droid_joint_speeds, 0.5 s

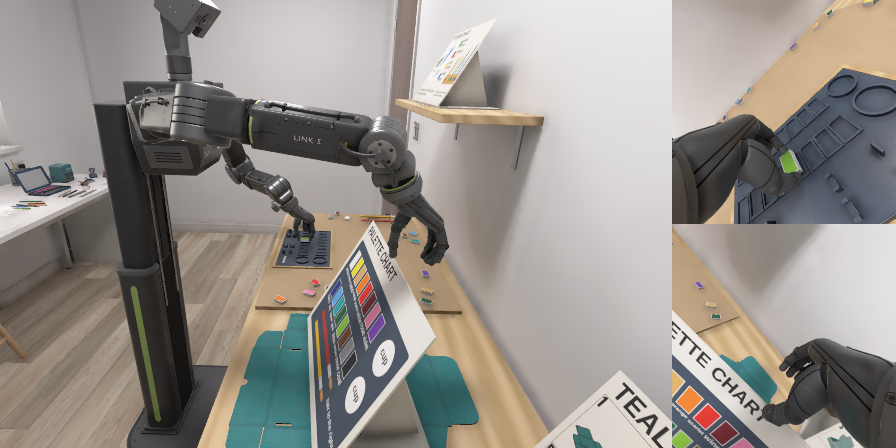R joints 103 56 -115 50 118 -58 -25, 609 -491 290, -16 1 -99, 97 21 -15, 47, tips 13 9 104, 18 69 105, 3 69 105, -11 69 102, -23 71 91. L joints 1 39 -46 124 -4 -72 58, 375 142 43, 0 0 -100, -100 1 0, 15, tips 13 -19 104, 13 -57 105, 5 -38 52, -9 -36 47, -18 -35 43. Torso joints 865. Base. Camera 478 -1075 563, 0 93 -36, 100 1 3

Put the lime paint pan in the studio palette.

[0.00, 0.00, 0.00, -0.01, 0.00, 0.00, 0.00, 0.42, 0.000, 0.000, 0.000, 0.000, 0.000, 0.000, 0.000, 0.000, 0.000, 0.000, 0.000, 0.000, 0.000, 0.000, 0.000, 0.01, -0.03, 0.00, -0.08, -0.03, 0.04, 0.01, 0.99, 0.000, 0.000, 0.000, 0.000, 0.000, 0.000, 0.000, 0.000, 0.000, 0.000, 0.000, 0.000, 0.000, 0.000, 0.000, 0.000, 0.000, 0.000, 0.000]
